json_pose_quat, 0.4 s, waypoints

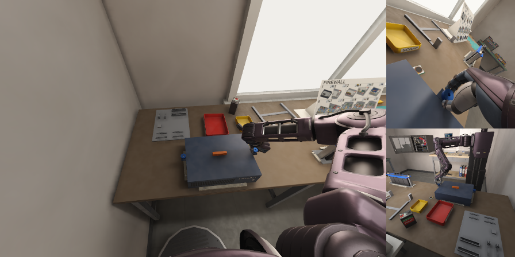R 416 -394 102, 1 1 -100, 7 -100 -1, 18, tips 11 23 104, 20 54 105, 6 54 105, -8 33 49, -18 33 44. Base. Head -12 48. Camera 127 -20 661, 66 -14 -74, -21 -98 0
{"arm": {"position": [0.416, -0.394, 0.102], "rotation": [0.004, -0.999, -0.035, -0.003], "gripper": 0.018, "thumb": [0.011, 0.023, 0.104], "index": [0.020, 0.054, 0.105], "middle": [0.006, 0.054, 0.105], "ring": [-0.008, 0.033, 0.049], "little": [-0.018, 0.033, 0.044]}, "base": [0.000, 0.000, 0.000], "head": [-0.211, 0.837]}

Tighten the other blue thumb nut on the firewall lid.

{"arm": {"position": [0.417, -0.394, 0.103], "rotation": [-0.001, -0.926, 0.378, 0.001], "gripper": 0.003, "thumb": [0.014, 0.038, 0.100], "index": [0.019, 0.047, 0.103], "middle": [0.005, 0.047, 0.102], "ring": [-0.008, 0.034, 0.048], "little": [-0.018, 0.034, 0.044]}}
